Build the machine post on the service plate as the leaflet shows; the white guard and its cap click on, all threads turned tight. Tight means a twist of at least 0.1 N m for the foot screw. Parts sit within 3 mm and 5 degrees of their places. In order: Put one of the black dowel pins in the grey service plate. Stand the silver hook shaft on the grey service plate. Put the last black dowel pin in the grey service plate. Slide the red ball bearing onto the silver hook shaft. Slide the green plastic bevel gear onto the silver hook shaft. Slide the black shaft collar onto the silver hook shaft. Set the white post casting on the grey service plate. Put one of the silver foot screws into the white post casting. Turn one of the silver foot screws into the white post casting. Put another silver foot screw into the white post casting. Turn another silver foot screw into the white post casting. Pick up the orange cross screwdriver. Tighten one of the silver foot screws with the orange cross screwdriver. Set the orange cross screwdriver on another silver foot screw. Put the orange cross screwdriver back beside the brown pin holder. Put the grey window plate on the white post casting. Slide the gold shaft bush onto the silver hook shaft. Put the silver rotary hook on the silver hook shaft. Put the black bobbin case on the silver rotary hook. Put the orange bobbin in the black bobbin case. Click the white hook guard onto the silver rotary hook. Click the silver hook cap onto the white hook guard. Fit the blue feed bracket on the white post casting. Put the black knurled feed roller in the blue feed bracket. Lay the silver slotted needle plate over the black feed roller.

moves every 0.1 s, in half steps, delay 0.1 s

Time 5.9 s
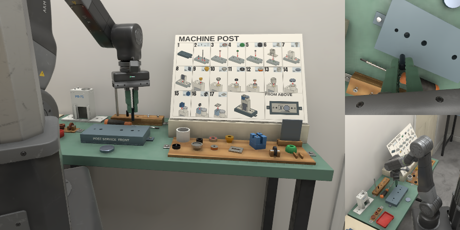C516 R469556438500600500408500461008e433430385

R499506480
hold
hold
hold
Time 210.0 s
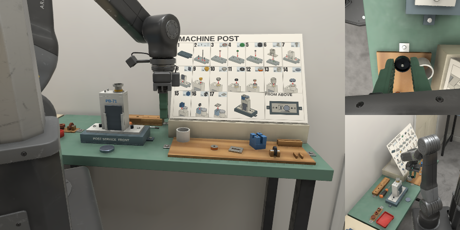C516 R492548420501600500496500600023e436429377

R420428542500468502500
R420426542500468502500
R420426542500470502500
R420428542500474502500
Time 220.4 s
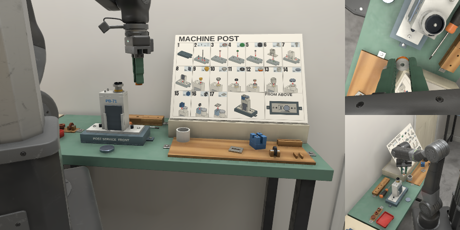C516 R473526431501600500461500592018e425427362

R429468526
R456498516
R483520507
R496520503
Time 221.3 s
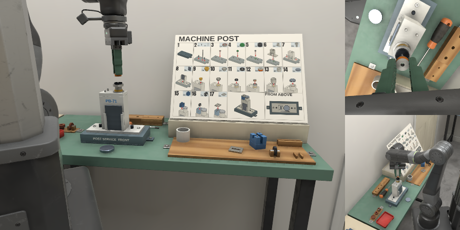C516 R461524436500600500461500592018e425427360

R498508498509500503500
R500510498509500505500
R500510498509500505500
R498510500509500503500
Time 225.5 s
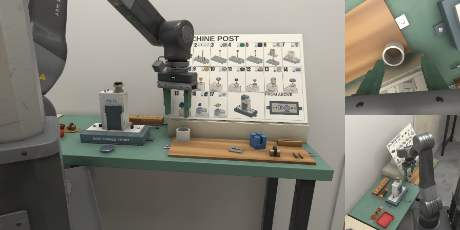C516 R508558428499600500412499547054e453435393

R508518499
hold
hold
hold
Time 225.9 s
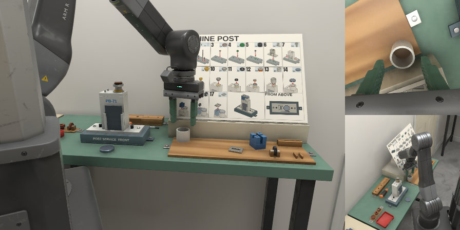C516 R510561428500600500411500546054e455436394

hold
R498512500500498500500
R498526498
R498536498
R498534498
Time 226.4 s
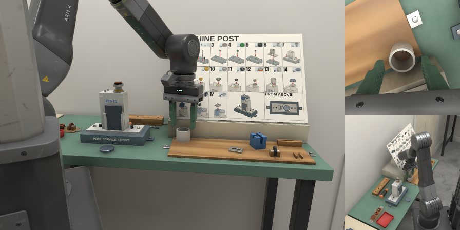C516 R510566428500600500411500545054e457438397

R498526500
R500516500
R500508498
hold
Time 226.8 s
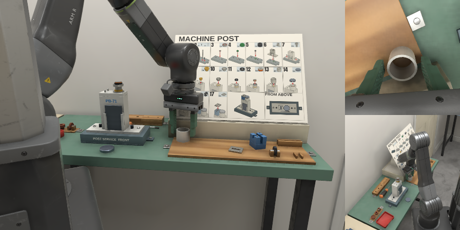C516 R510570428500600500411500545054e460439399

hold
R498498500500500500478
hold
R498500500
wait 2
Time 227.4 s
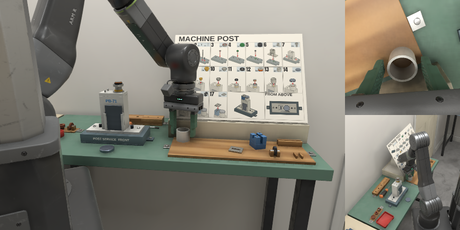C516 R510570428500600500411500545041e460439399

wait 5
R498498498
hold
hold
hold
R498482498
R498464498
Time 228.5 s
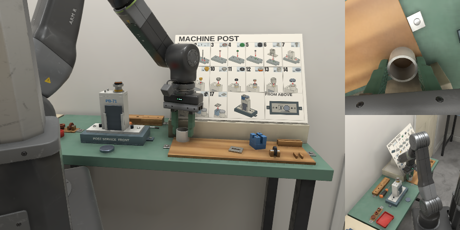C516 R510569428500600500411500545041e459439398

R492444499
R484430503
R463422506
R441422510
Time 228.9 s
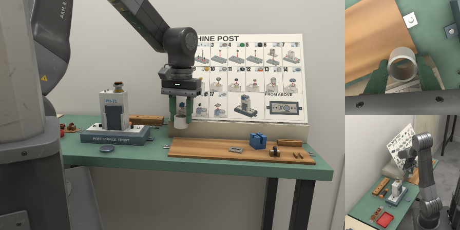C516 R506555429500600500411500545041e450434390

R427426510
R423430511
R421432513
R421432513
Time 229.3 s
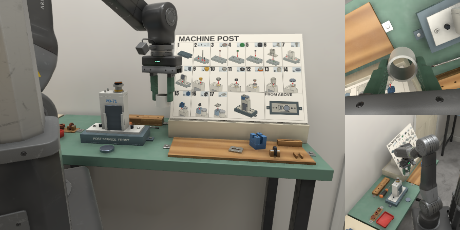C516 R490540431500600500411500545041e435429378

R421432513
R421430511
R419430514
R421434513
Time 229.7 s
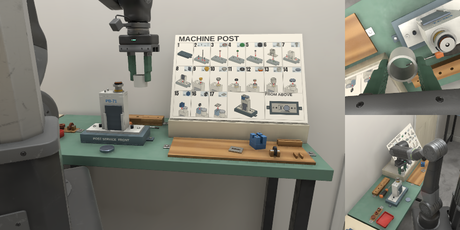C516 R474525434501600500411501545041e426427365

R427448512
R437468511
R461496509
R485518505
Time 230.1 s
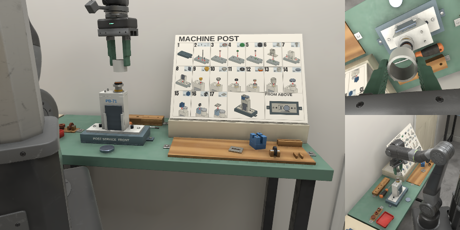C516 R461518436500600500411500545041e424427358

R498520500
hold
hold
hold
R498500500
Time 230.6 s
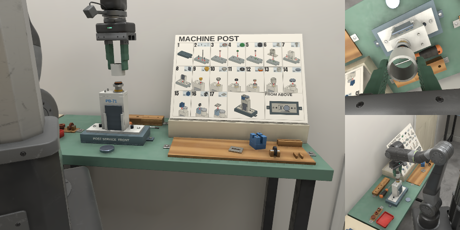C516 R461521436500600500411500545041e424427359

R498504498
R497510494
R497510494
R497510496500500498500
R498510498
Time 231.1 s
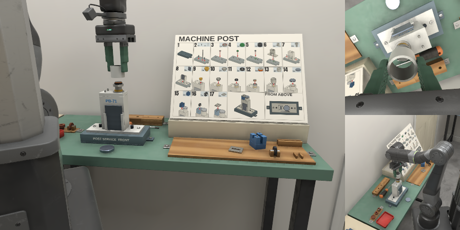C516 R460523436500600500411500545041e424427359

R498512498
R498510498
R500510500
R500510500
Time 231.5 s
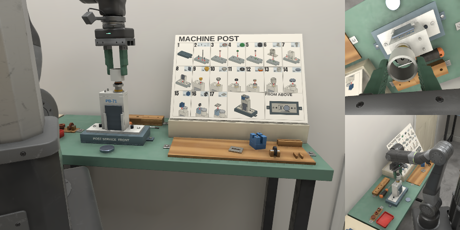C516 R460525435501600500411501545041e425427360

R500512500
R498512498
R498510500
R500510500
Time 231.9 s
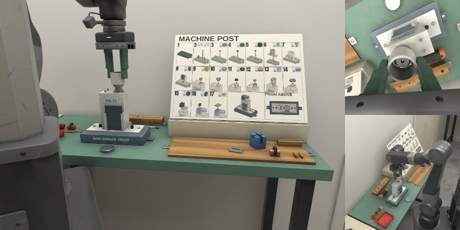C516 R460528435501600500411501545041e425427361

R500510500
R498510498
R498512498
R500512500
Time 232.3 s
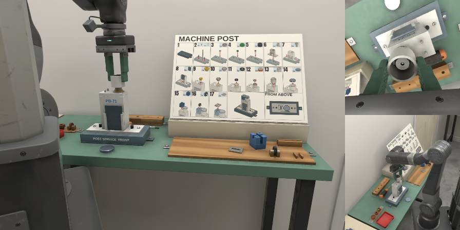C516 R460530435501600500411501545041e425427362

R500510500
R500510500
R500510498
R500512500
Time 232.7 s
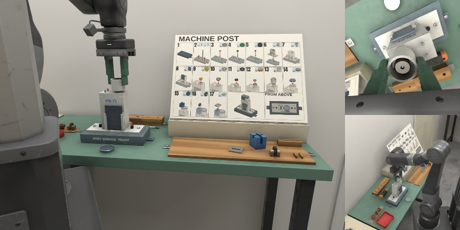C516 R460533435501600500411501545041e426427364

R498512498
R498512498
R498514498
hold
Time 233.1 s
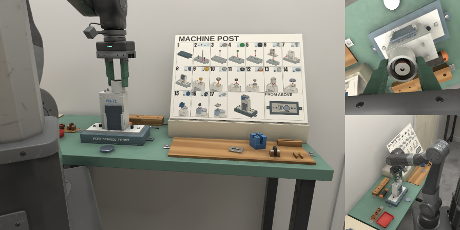C516 R460533435501600500411501545041e426427364

hold
hold
R500506498500500500510
R500500498500500500509
R500498498
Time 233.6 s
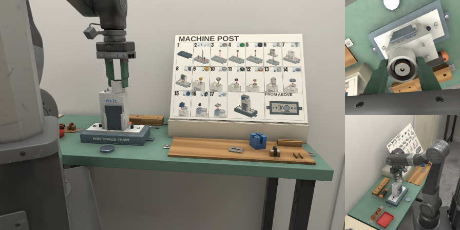C516 R460534435501600500411501545051e426427364

hold
hold
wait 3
R498486500
R498474500
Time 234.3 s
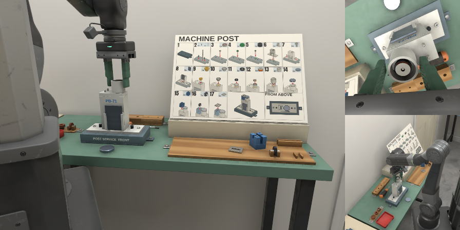C516 R460533435501600500411501545050e425427363

R498470498
R500474498
R500484500
hold
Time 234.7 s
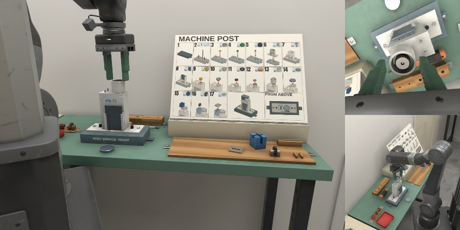C516 R460527435501600500411501545050e425427360

hold
R498500500500500500480
hold
hold
R500500498
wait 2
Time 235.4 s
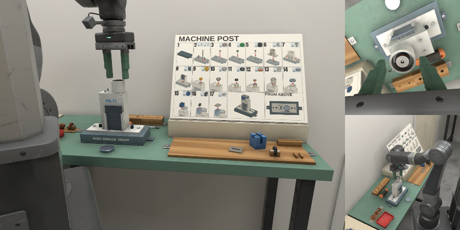C516 R460527435501600500411501545050e425427360

hold
hold
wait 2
R498504500
R498510500
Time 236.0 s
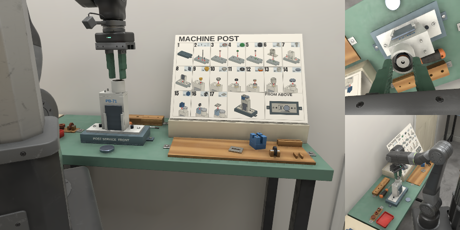C516 R460527435501600500411501545030e425427360

R500512500
R500512500
R500514498
R500520498
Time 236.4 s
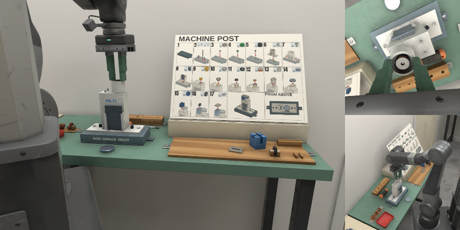C516 R460529435501600500411501545030e425427361

R500524500
R500526498
R500528498
hold
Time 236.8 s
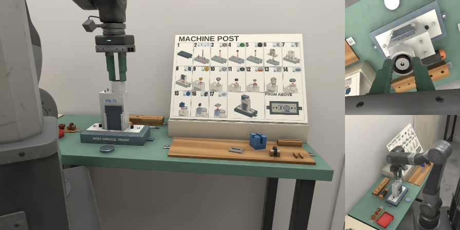C516 R460529435501600501411500545030e425427361

hold
R500516498
R500504498
R500494498
R500486498
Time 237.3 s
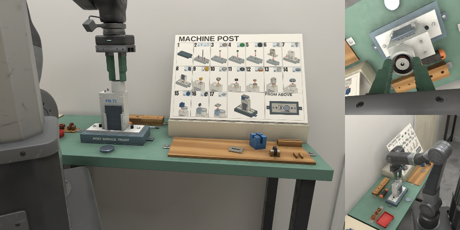C516 R460529435500600500411500545030e425427361

hold
hold
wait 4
R500500502
hold
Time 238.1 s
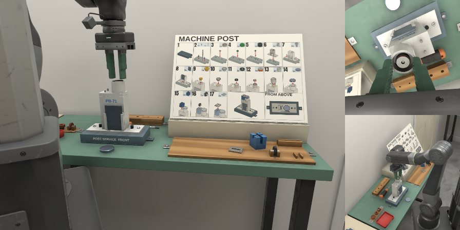C516 R460527435501600500411501545030e425427360

hold
hold
R498482500
R497468494
